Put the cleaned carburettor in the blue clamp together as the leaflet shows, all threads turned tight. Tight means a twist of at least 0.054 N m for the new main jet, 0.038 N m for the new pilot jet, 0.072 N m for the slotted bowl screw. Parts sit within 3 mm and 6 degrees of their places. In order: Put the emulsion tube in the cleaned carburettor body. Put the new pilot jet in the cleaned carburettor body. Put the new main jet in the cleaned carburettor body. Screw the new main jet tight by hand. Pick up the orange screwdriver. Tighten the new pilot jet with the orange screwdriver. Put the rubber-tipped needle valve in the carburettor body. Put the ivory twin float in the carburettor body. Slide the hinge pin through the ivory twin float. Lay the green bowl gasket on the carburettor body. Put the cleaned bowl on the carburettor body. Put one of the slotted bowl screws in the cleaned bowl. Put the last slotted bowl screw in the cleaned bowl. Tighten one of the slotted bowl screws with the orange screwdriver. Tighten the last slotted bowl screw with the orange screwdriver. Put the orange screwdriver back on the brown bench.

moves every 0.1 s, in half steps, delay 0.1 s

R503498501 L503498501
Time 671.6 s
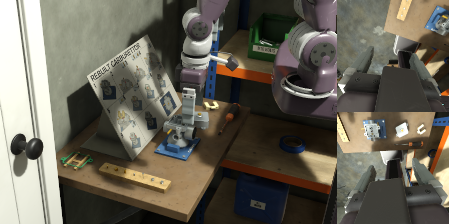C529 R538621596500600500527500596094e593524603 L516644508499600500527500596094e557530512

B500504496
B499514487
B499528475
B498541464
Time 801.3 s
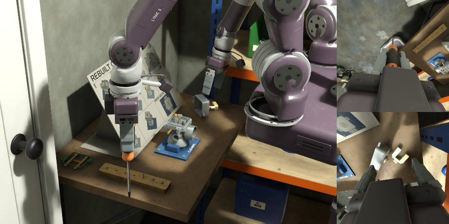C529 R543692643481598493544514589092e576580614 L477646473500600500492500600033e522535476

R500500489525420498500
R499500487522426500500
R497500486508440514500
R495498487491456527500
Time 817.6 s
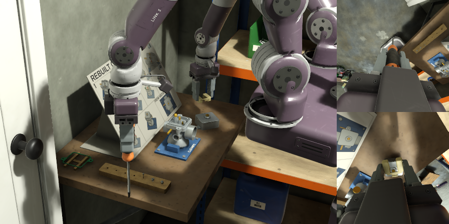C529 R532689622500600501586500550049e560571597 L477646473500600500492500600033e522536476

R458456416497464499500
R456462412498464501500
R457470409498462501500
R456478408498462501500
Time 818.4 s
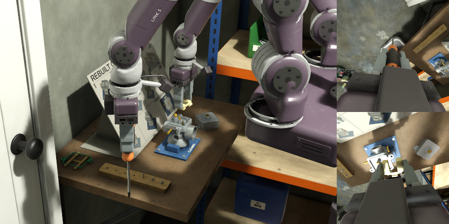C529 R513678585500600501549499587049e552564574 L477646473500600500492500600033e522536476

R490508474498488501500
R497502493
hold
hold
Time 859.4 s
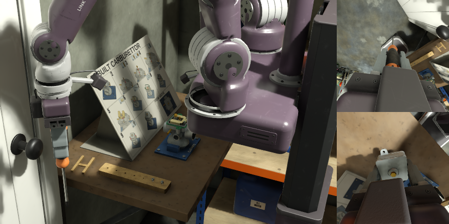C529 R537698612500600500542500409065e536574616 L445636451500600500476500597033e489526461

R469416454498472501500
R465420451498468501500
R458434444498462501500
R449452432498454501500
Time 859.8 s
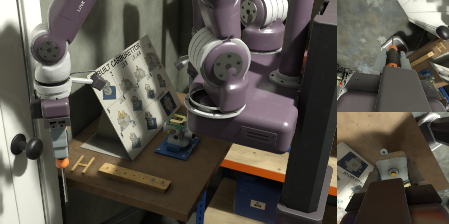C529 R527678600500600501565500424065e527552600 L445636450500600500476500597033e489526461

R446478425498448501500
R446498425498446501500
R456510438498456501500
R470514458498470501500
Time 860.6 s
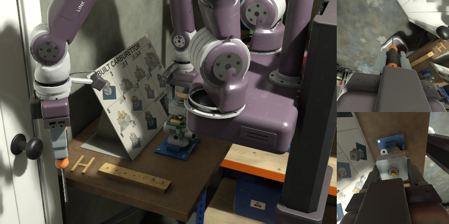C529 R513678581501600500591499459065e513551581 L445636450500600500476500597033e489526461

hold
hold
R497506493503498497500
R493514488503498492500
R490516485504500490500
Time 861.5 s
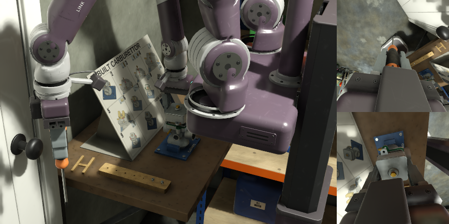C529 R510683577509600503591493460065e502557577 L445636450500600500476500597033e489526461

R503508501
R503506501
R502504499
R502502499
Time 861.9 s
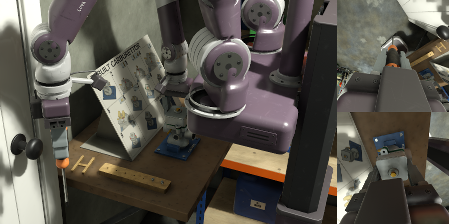C529 R511685577508600503591494460065e502559577 L445636450500600500476500597033e489526461

hold
R505498502
R507498501
R507498501
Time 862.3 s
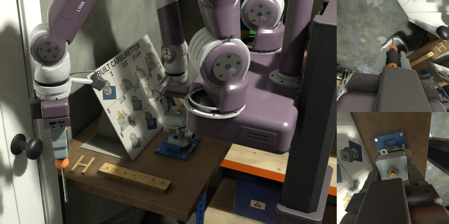C529 R511685578508600503591494459065e502559577 L445636450500600500476500597033e489526461

R507500501
R507500501497500503500
R507502501497500508500
R507502501497500510500
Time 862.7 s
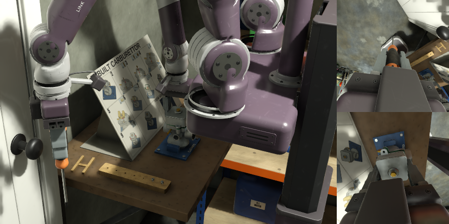C529 R511685578507600502591495460065e504559578 L445636450500600500476500597033e489526461

R506502500497500510500
hold
R502502499499500503500
R502500499
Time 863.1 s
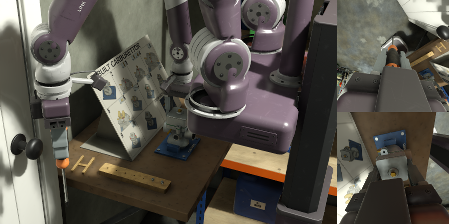C529 R512686578500600500592500460065e509560578 L445636450500600500476500597033e489526461

hold
hold
R503500501500500500510
hold
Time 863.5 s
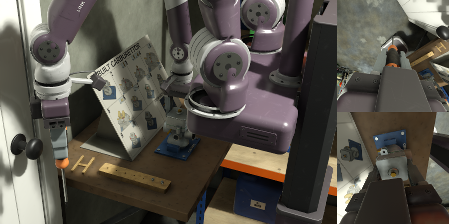C529 R512686578500600500592500460065e510560579 L445636450500600500476500597033e489526461

hold
hold
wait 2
R502488499
R502474499500500500496
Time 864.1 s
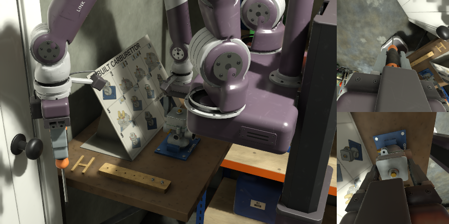C529 R512686578500600500592500460075e510560579 L445636450500600500476500597033e489526461

R500458496
R497450486500498500496
R485454457500494500500
R473468427500490500496e488470427
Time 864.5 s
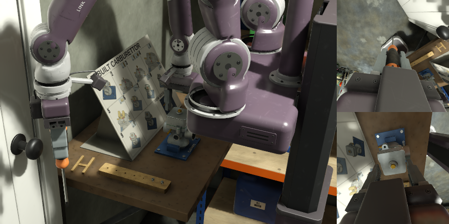C529 R511678576500600500592500461067e512552576 L445636450500600500476500597033e489526461

R468500414500492500500e472502421
R468532414500494500496e464532420
R469548418
R471554421498498501496
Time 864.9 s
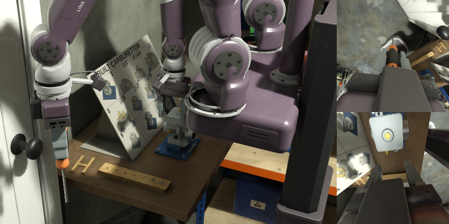C529 R503679556501600501594500467059e505554553 L445636450500600500476500597033e489526461

R471556423498502501500
R471560423499504503496e474560431
R472562425499506503500e472564429
R472560429499508503496e484562439 Le500498500
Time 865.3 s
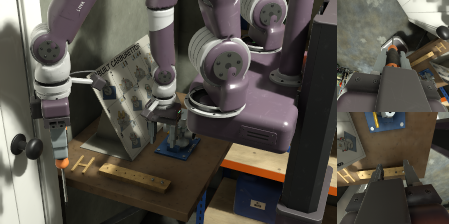C529 R497690540501600501594500465051e501564541 L445636450500600500476500597033e489525461

R477550442499508503500
R485536458499506503496
R491518478
R497504493498502501496
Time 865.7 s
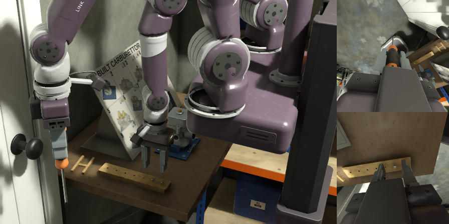C529 R492702527500600501592500460043e499576529 L445636450500600500476500597033e489525461

hold
R501498502500500500496
hold
R503500501500500500496
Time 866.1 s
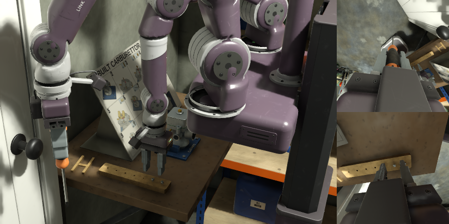C529 R492702527500600500592500460035e499576529 L445636450500600500476500597033e489525461

hold
R503498501499500503496
hold
R503498501500500500496
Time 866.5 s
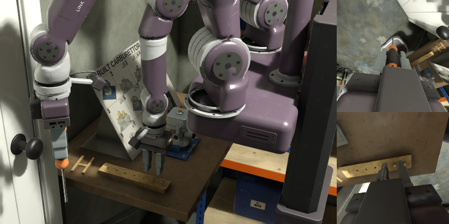C529 R492702527499600500592501460027e499576530 L445636450500600500476500597033e489525461

hold
R502506499500500500496
R504518499e509520501 Le500498500
R506524498e514528503 Le500498500
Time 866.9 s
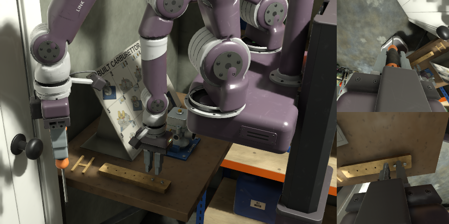C529 R492703526500600500591500460019e499577529 L445636450500600500476500597033e489525461

R506524500e509526501 Le500498500
R504518500
hold
R503500501
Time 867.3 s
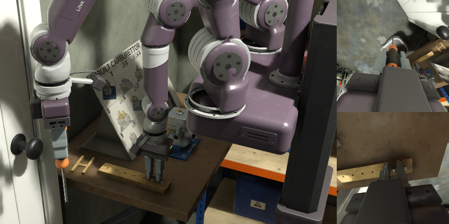C529 R492708526500600500592500460019e501582529 L445636450500600500476500597033e489525461

hold
R503498501500500500494
hold
R503498501500500500495
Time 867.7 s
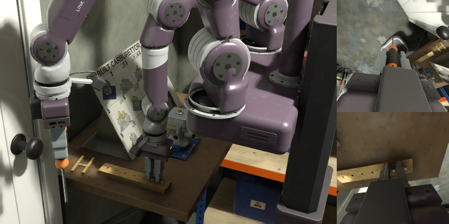C529 R492708526500600500592500460013e500582529 L445636450500600500476500597033e489525461

hold
R503500501498500501497
hold
R503498501500500500500
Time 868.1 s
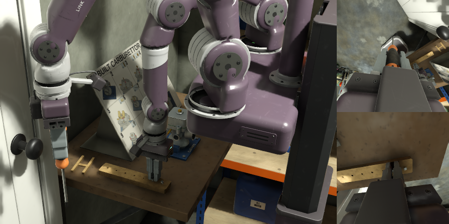C529 R492708526500600500592500460008e501582530 L445636450500600500476500597033e489525461

hold
hold
R503488501
R504472505
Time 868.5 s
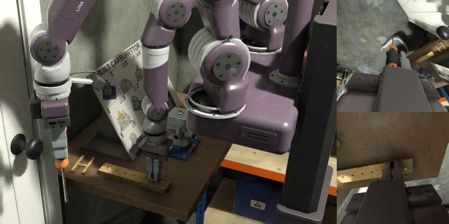C529 R492708526500600500592500460008e501582530 L445636450500600500476500597033e489525461

R508456520
R516444541500498500500e515446537
R523438562e523440558
R529438577500498500500e501438562 Le503504501
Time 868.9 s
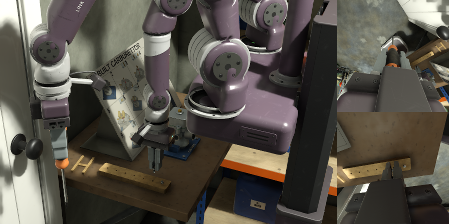C529 R494697532500600500592500461008e505570538 L445636450500600500476500597033e488525461

R532438584e490436566 Le505508502
R531438582499502498500e500438571 Le504506500
R528438581499506498500e512440573 Le502502499
R529438583502506499500
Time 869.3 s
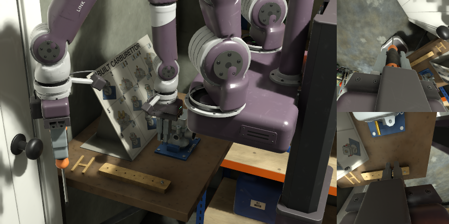C529 R500683551500600499592500460008e505555554 L445636450500600500476500597033e489526461

R529440583502508499500
R532444584502508499500
R532452591500508500500
R531466593500506500500
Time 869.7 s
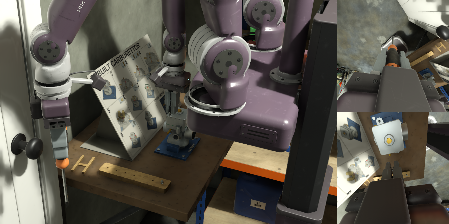C529 R506671570499600500589501455008e514544571 L445636450500600500476500597033e489526461

R528496592499500498500
R526524587501494497500
R516538561502490499500
R508540531502490499500
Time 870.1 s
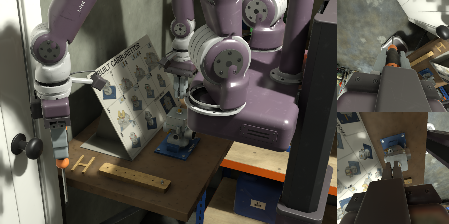C529 R513673588500600499590500456008e518548587 L445636450500600500476500597033e489526461

R503524512502494499500
R501504502503498501500
hold
hold
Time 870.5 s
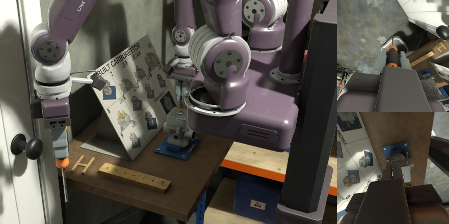C529 R513677590500600500591500459008e520551586 L445636450500600500476500597033e489526461

R501510502
R501522502
R503526501
R503524501
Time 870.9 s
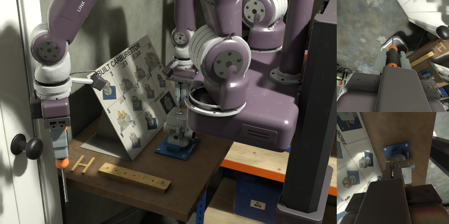C529 R513680591500600500591500459008e520554586 L445636450500600500476500597033e489526461

R503516501
R503510501
R504508499
R502506499
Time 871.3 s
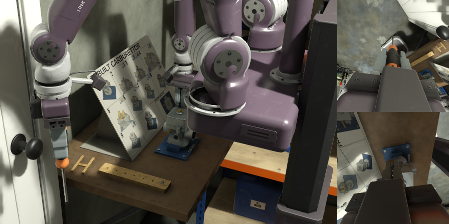C529 R513684591500600500591500459008e520558586 L445636450500600500476500597033e489526461

R502504499
R503504501
R503504501
R502506499
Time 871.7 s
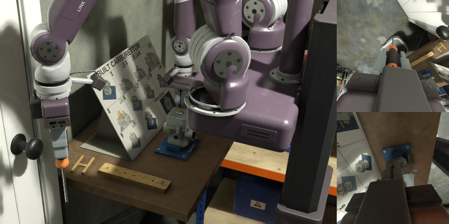C529 R513686591500600500591500459008e521560586 L445636450500600500476500597033e489526461

R502504499
hold
hold
R502498499500500500508
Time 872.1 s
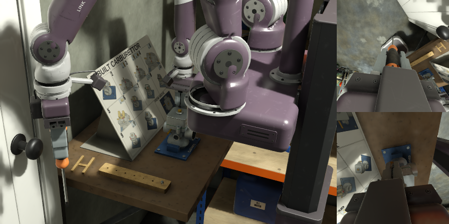C529 R513686591500600500591500459008e521561586 L445636450500600500476500597033e489526461

hold
hold
hold
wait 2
R503486501
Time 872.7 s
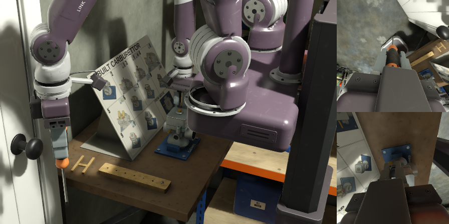C529 R513686591500600500591500459016e521561586 L445636450500600500476500597033e489526461

R502472499500498500503
R500458496500492500500
R499444486500482500500
R494438464500452500500
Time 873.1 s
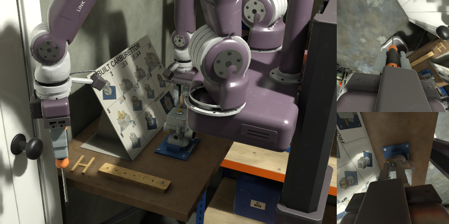C529 R513677589500600500594500466019e521552584 L445636450500600500476500597033e489526461

R489440440500422500500
R487456430498408501500
R488476427497404499500
R488500427497404499500
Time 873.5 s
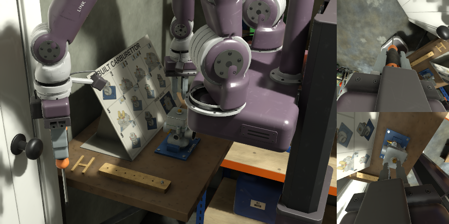C529 R509667575500600501595500530019e519542572 L445636450500600500476500597033e489526461

R489518429498404501500
R489530429498404501500
R488536427498404501500
R488540427498404501500
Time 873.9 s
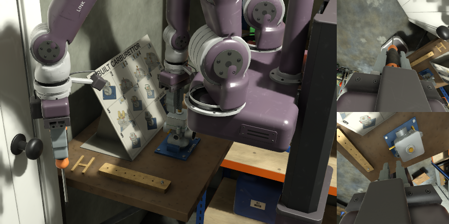C529 R506672561500600501559499581019e517545562 L445636450500600500476500597033e489526461

R487546425498404501500
R489552425497404499500
R487554425497406499500
R485556424496406501500
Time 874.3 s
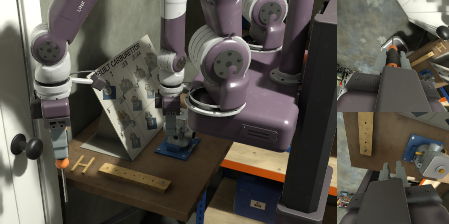C529 R502684543501600501481499598019e511558544 L445636450500600500476500597033e489526461

R485558420496404501500
R486560417497404499500
R486560422497408499500
R487550434496424501500
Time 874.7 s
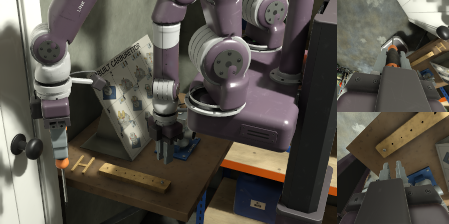C529 R499696527501600501427500568019e507568532 L445636450500600500476500597033e489526461

R491536452496448501500
R497518475498472501500
R501506493
hold
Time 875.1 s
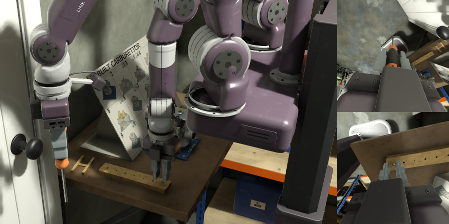C529 R497703518501600501408500540019e505577522 L445636450500600500476500597033e489526461

hold
R500510500
R501520502
R501522502
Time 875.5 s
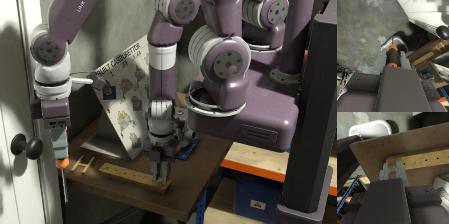C529 R497704518500600500409500540019e505578522 L445636450500600500476500597033e489526461

R503518501
R503510501
hold
hold
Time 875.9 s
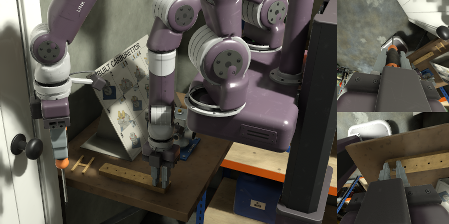C529 R497708518500600500409500540019e505582523 L445636450500600500476500597033e489526461

R503498501498500501494
hold
R503498501500500500494
R500498500500500500496
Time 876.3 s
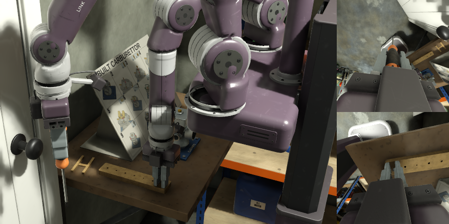C529 R497708518500600500409500540010e505582523 L445636450500600500476500597033e489526461

R503498501500500500497
R503498501500500500497
hold
R503500501
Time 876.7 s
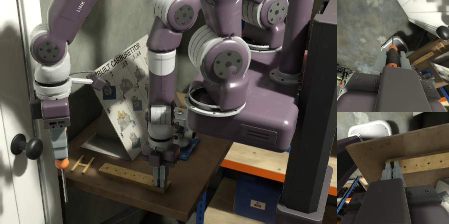C529 R497708518500600500409501540008e504582523 L445636450500600500476500597033e489526461

hold
hold
hold
hold
hold
R503500503
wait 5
R501500502501500502500
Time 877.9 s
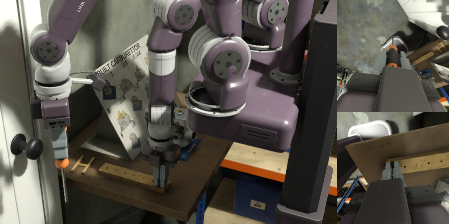C529 R497708518500600500409501540008e504582523 L445636450500600500476500597033e489526461

hold
hold
hold
hold
R501480502499500503500
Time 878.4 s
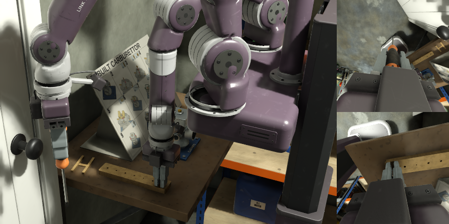C529 R497708518500600500409500540008e505582523 L445636450500600500476500597033e489526461

R498462501498500505500e513464506
R497464499494500511500e533468519
R497474499489500520500e550480527 Le507504501
R500478500487500522500e536486520
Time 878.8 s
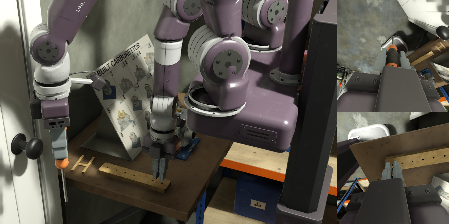C529 R496701518494600495409496541008e512576527 L445636450500600500476500597033e490526461

R494480500489500526500e524484512
R494490502494500517500
R500496500499500503500
R503500503504500490500
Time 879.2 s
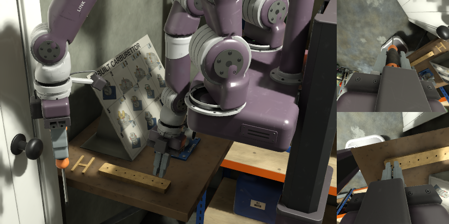C529 R495698518482598490410488541008e515574529 L445636450500600500476500597033e489526461

R506500504511500480500
R509500505514500477500
R509500505513500478500
R505498502507500486500
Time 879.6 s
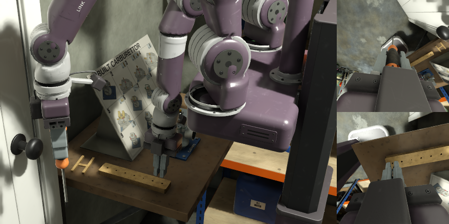C529 R496699518496600498409497540008e513574527 L445636450500600500476500597033e489526461

hold
hold
hold
R507492519500498500500
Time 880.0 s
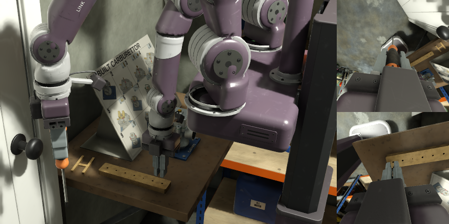C529 R497699518500600500409500540008e512574527 L445636450500600500476500597033e489526461

R514482540500494500500
R518470562500494500500
R522462575500494500500e517462558
R524460581500494500500e532462569
